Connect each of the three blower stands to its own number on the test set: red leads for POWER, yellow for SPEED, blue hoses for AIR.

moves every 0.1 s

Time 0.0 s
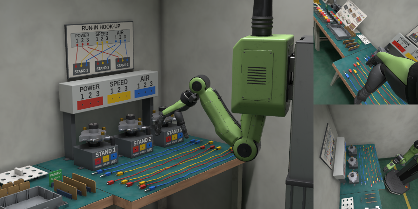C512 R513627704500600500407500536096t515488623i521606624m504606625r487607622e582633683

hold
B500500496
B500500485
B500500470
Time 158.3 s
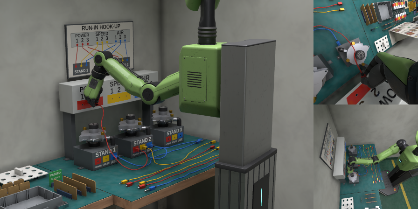C512 R428616798491573568455558432000t515537624i516559624m507545563r490543556e496596751

R497499501500503503500
R496499502500502502500
R496500503
R497500504
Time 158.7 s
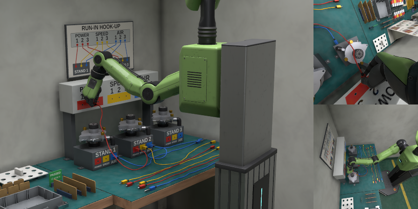C512 R427616799491573568452557433000t516537624i516559624m507545563r490543556e496596751

R497499504501500500500
R497500503
hold
hold
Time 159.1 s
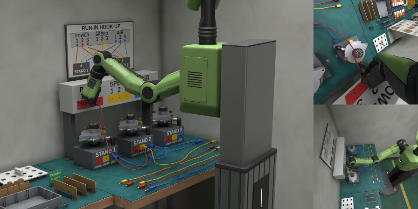C512 R426616799491572568452557433000t516537623i516559624m507545563r490543556e495595752

R498500505t502528487i505472486
R497499507t503535481i507466480
R497499508501500500500t504536480i508465479
R496500508
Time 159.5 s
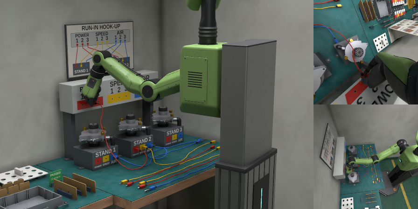C512 R426615800492572569452558433000t515538623i517558624m507545563r490543556e495594753

R495500509501500500500
R494500510
R494499510t505536479
R494499510
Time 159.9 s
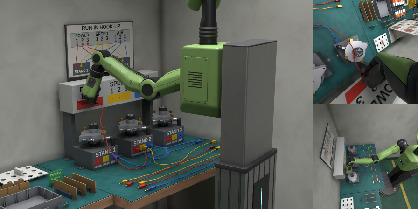C512 R426615800492572569453558433000t516539623i516559624m507545563r490543556e495592753

R494501511
R495502512
R495501512
R494500510
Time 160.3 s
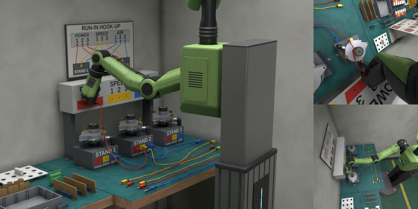C512 R426615801492572569453558434000t518540622i516561625m507545563r490543556e495591753

R496501507
R498502504
R499502502
R500501501500500501500
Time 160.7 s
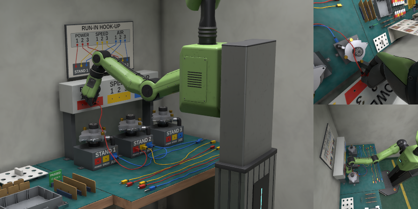C512 R426615800491572569453558433000t517540622i516561625m507545563r490543556e495593753

hold
R499501501
hold
hold
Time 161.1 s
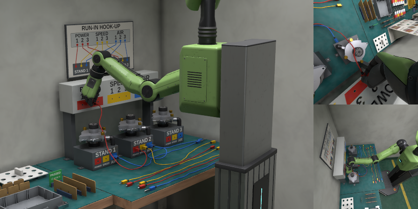C512 R426616800491572569453558433000t517540622i516561625m507545563r490543556e495594753

R498501501500505504500t503527487i506471486
R498502500500508508500t501510497i502489497
R499502499500506506500t500499500i500501500
R501501499t500498500i500502500
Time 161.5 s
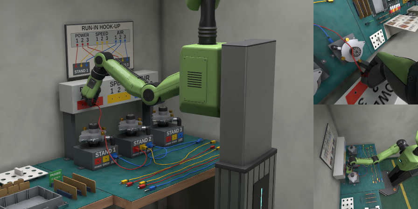C512 R426616800491572569443553437001t517538623i516563625m507545563r490543556e496597751

R502501498
R503501496
R503501497500500500500
Rt500501499
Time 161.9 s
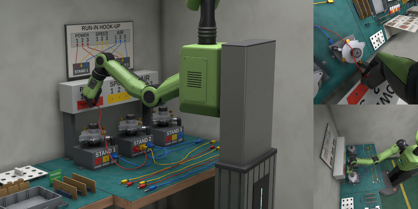C512 R427616799491572569443553437003t517536623i516563625m507545563r490543556e497599751

hold
hold
Rt498494502i500498501m499499511r500497510
R500499500
Ri500496500r500499508
